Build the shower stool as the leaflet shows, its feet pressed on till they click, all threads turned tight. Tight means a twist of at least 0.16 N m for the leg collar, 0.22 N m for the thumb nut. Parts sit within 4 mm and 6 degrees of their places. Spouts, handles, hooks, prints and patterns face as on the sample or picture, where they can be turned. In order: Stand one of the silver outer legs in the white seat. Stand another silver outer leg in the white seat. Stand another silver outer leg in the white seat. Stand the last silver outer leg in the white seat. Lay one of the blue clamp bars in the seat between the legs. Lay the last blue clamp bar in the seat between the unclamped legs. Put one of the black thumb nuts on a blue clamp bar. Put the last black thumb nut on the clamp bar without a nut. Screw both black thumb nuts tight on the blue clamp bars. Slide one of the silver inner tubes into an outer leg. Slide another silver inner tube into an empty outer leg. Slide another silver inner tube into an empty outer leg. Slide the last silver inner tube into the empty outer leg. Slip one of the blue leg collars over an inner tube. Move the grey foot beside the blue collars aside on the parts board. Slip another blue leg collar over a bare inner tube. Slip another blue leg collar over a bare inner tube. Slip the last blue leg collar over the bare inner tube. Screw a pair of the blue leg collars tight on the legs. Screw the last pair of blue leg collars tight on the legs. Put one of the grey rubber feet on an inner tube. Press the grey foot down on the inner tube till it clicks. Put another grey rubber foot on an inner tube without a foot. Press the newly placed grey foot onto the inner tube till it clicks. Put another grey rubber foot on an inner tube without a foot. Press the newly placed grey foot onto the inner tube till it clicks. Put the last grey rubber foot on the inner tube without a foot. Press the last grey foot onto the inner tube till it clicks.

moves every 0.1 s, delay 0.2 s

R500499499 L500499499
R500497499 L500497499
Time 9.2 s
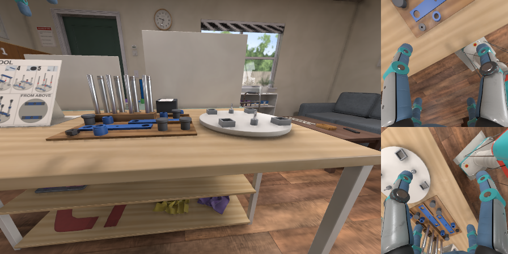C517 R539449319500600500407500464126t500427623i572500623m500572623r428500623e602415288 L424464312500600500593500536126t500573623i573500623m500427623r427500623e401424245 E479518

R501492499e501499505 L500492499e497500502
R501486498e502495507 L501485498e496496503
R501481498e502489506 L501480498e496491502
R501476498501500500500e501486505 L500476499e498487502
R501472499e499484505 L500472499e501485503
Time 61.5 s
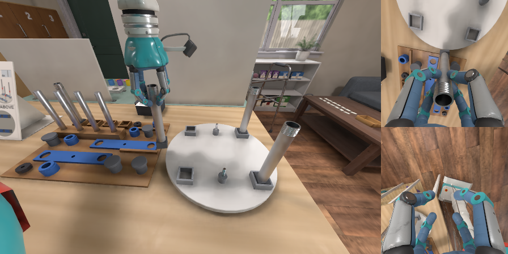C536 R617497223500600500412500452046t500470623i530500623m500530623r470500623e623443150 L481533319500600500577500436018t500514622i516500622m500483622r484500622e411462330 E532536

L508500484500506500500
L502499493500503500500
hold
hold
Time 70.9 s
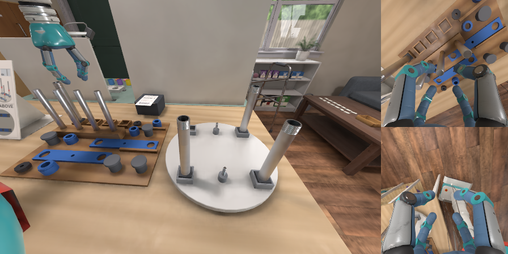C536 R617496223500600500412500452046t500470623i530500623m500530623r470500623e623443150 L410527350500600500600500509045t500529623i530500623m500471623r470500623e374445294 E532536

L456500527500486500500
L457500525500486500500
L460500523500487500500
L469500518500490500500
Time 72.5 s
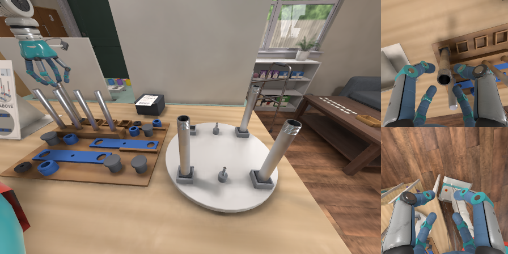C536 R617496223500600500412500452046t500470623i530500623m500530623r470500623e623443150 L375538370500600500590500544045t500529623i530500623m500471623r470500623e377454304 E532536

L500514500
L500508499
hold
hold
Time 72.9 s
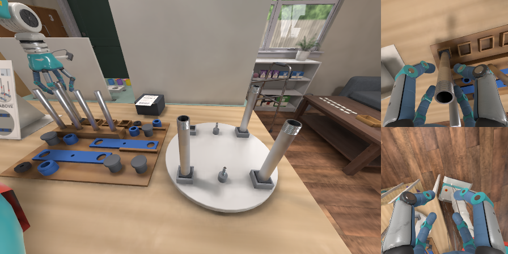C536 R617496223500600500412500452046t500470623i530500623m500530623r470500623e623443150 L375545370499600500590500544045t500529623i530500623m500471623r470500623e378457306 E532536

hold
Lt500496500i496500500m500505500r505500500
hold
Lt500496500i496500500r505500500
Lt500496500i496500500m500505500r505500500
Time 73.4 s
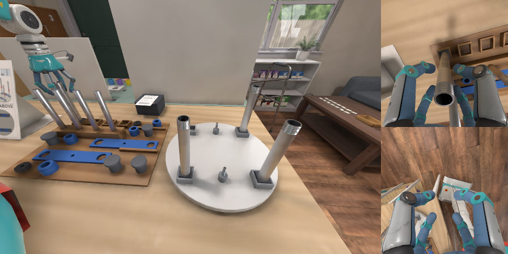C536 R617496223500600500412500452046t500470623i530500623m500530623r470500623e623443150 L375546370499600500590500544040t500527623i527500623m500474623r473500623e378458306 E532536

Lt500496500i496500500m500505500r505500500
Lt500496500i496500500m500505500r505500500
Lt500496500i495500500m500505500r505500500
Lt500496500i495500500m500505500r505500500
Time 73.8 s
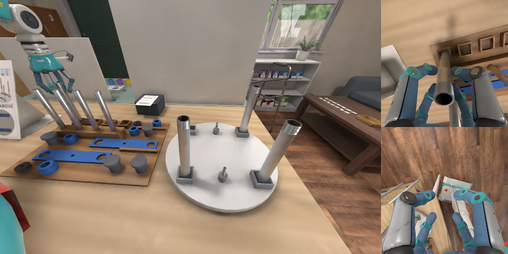C536 R617496223500600500412500452046t500470623i530500623m500530623r470500623e623443150 L375546370499600500590500544031t500523623i524500623m500478623r478500623e378458306 E532536

Lt500496500i495500500m500505500r505500500
Lt500496500i495500500m500505500r505500500
Lt500501500i497500500m500501500r501500500
Lt500492496i487500494m500514493r514500493
L500499500500500499500t500483490i475500485m500526484r526500484
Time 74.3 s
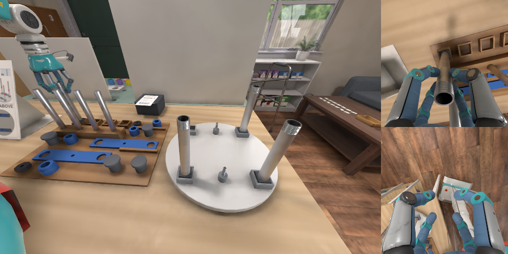C536 R617496223500600500412500452046t500470623i530500623m500530623r470500623e623443150 L375546370499600500590500544022t500518623i519500624m500483624r483500624e378458306 E532536

Lt500476485i468500476m500533475r533500475
L499493500m500530478r531500477
L499483499r529500478
L506474500m500528480r529500479
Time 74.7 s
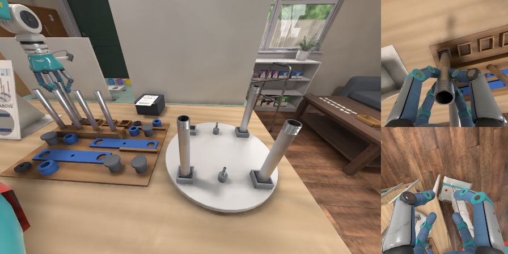C536 R617496223500600500412500452046t500470623i530500623m500530623r470500623e623443150 L375545370500600500590500544018t500517622i517500623m500486622r486500622e378457306 E532536

L519469501
L534474501
L546485501
L553494500500500501500
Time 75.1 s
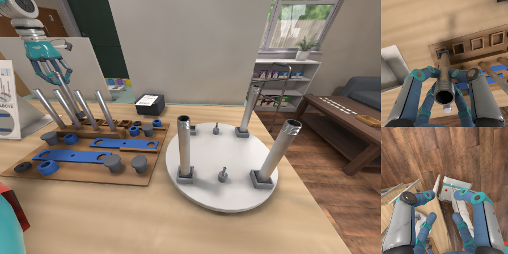C536 R617496223500600500412500452046t500470623i530500623m500530623r470500623e623443151 L381535371500600500590499544018t500517622i517500623m500486622r486500622e378454304 E532536

L555496500
L555496499
L555496497
L554496495
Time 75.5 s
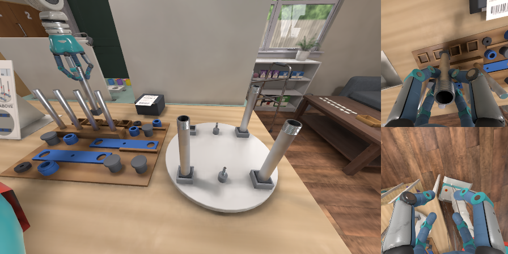C536 R617496223500600500412500452046t500470623i530500623m500530623r470500623e623443150 L406533371499600500590501544018t500517622i517500623m500486622r486500622e381454308 E532536

L554496493500500499500i468501477m501528480r529501480e515504516
L554496492i468501477m501528480r529501480e517501516
L554496491i468502476m501528480r529502479e519503517
L554497489i468502476m501528480r529502479
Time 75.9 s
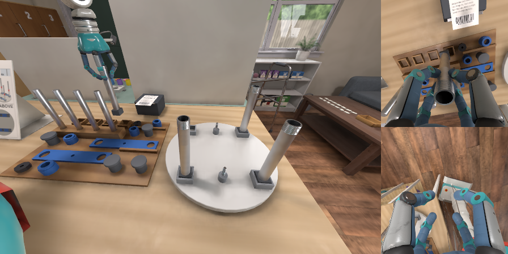C536 R617496223500600500412500452046t500470623i530500623m500530623r470500623e623443150 L427532369500600500590500544018t500517622i517500623m500486622r486500622e385456312 E532536

L553498487i468502476m501528480r529502479
L553498485i468502476m501528480r529502479
L553499484501501500500i468502476m501528480r529502479
L553500484i468502476m501528480r529502479
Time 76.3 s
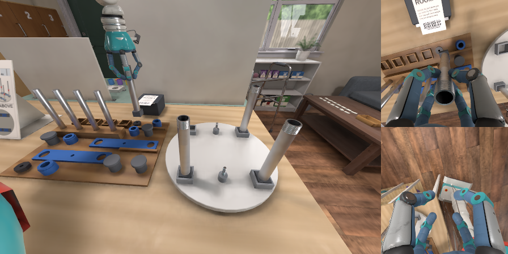C536 R617496223500600500412500452046t500470623i530500623m500530623r470500623e623443150 L450531364500600500590500544018t500517622i517500623m500486622r486500622e394457320 E532536

L552501483i468502476m501528480r529502479
L550502482i468502476m502528480r529502479
L548503482i468502476m502528480r528503479
L541503484i468503476m502528481r528503480
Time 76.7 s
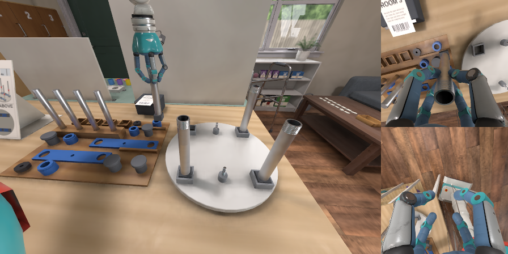C536 R617496223500600500412500452046t500470623i530500623m500530623r470500623e623443150 L473532357500600500590500543018t500517622i517500623m500486622r486500622e406461328 E532536

L530502487i468503476m502528481r528503480
L517501492i468503476m502528481r528503480
L506499496i468503476m502528481r528503480
Li468503476m502528481r528503480
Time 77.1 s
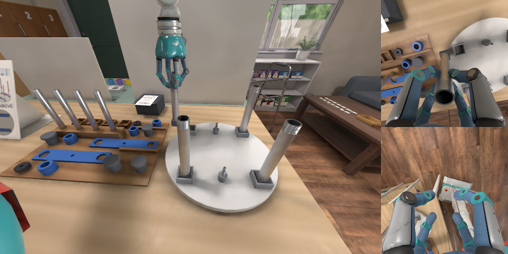C536 R617496223500600500412500452046t500470623i530500623m500530623r470500623e623443150 L488533351500600500590500543018t500517622i517500623m500486622r486500622e419464332 E532536

Lt500476485i468503476m502527481r528503480
Li468503476m502527481r528503480
Li468503475m502527481r528503480
L501499500i467503475m502527481r528503480
L508499498i468503476m502527482r528503481e509499502
L517499496501500499500i468503476m502527482r528503481e516498503
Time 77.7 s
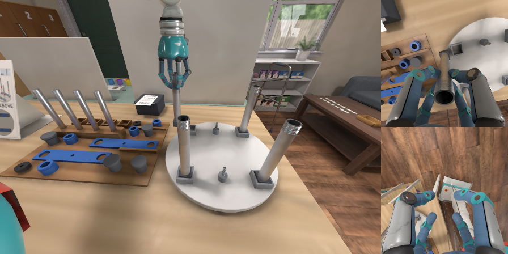C536 R617496223500600500412500452046t500470623i530500623m500530623r470500623e623443150 L489533351500600500590500543018t500517622i517500622m500486622r486500622e421465333 E532536

L524499495503500499500i468503476m502527482r528503481e519499503
Re500502500 L525500495503499499500i468503475m502527481r528504480e522504503
L519502497t500476484i468503475m502527481r528504480
L510506498i468503476m502527482r528504481
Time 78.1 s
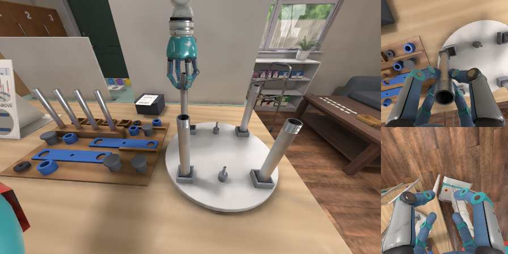C536 R617495223500600500412500452046t500470623i530500623m500530623r470500623e623443150 L498533349500600503590498543018t500517622i517500622m500486622r486500622e428464334 E532536

L503506498t501477485i468503476m502527482r528504481
Li468503476m502527482r528504481
Li468504476m502527482r528504481
Li468504476m502527482r528504481
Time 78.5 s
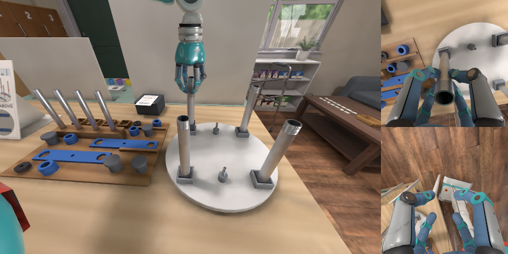C536 R617496223500600500412500452046t500470623i530500623m500530623r470500623e623443150 L501536349501600503590498544018t500517622i517500622m500486622r486500622e431467334 E532536

Li468504476m503527482r528504481
L499500499i468504476m503527482r528504481
L498502499i468504476m503526482r528504481
L498504499i468504476m503526482r527504481
L499504499i468504475m503526482r527504481
L500504499i468504475m503526482r527504481
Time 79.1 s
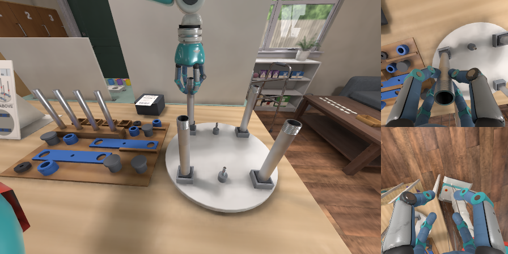C536 R617496223500600500412500452046t500470623i530500623m500530623r470500623e623443150 L501537349501600503590498544018t500517622i517500622m500486622r486500622e431467335 E532536

L500504500i468504475m503526482r527504481
L500504500i468504475m503526482r527504481
L500503499i468504476m503526483r527504481
L500503499i468504476m503526483r527504481
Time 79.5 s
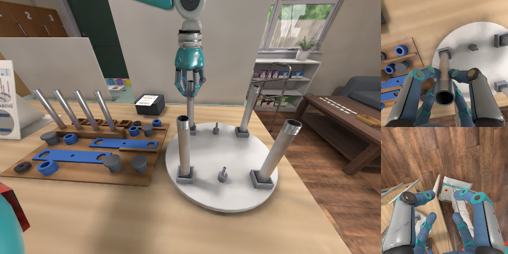C536 R617496223500600500412500452046t500470623i530500623m500530623r470500623e623443150 L501539349501600503590498544018t500517622i517500622m500486622r486500622e431468335 E532536

L499504499t501477485i468504476m503526483r527504482
L499504499t501477485i468504476m503526483r527504482
L500503499t501477485i468504475m503526483r527505481
L500502499t501477485i468504475m503526483r527505481
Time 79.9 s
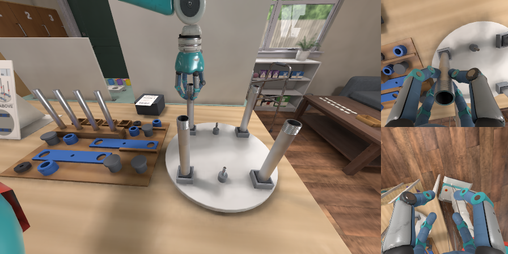C536 R617496223500600500412500452046t500470623i530500623m500530623r470500623e623443150 L501542349501600503590498544018t500517622i517500622m500486622r486500622e431469335 E532536

Lt501477485i468504475m503526483r527505481
L499499500t501477485i468504476m503526483r527505482
Lt501477485i468504476m503525483r527505482
Lt501477485i468504476m503525483r527505482
Lt501477485i468504476m503525484r527505482
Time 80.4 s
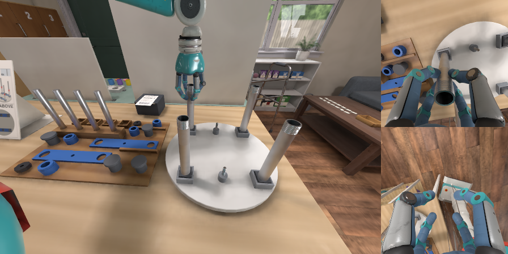C536 R617496223500600500412500452046t500470623i530500623m500530623r470500623e623443150 L501542349501600503590498544018t500517622i517500622m500486622r486500622e431470335 E532536

Lt501477485i467504476m503525484r527505482
Lt501477485i467504476m503525484r527505482
Lt500486493i480502489m502515492r516502492
L499499499500501500500t500499499i498500499m500502499r502500499
L499499499500502500500t500501500i501500500m500499500r499500500
L500499499501502500500t500502500i502500500m500498500r498500500
L500495499t500503500i503500500m500497500r497500500
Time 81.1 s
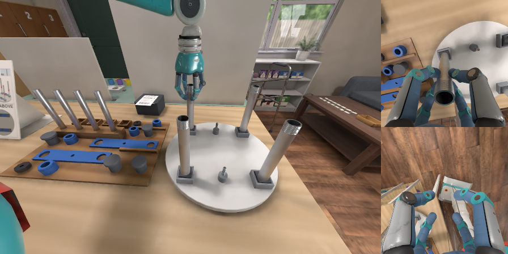C536 R617496223500600500412500452046t500470623i530500623m500530623r470500623e623443150 L501542349501600503590498543021t500519622i519500623m500485622r485500623e431470335 E532536

L500486499500499500500t500507500i507500500m500490500r490500500
L498473498t500516500i516500500m500482500r482500500
L495462496500500500500t500523500i522500500m500476500r475500500
L490464494500505501500t500520500i521500500m500477500r477500500
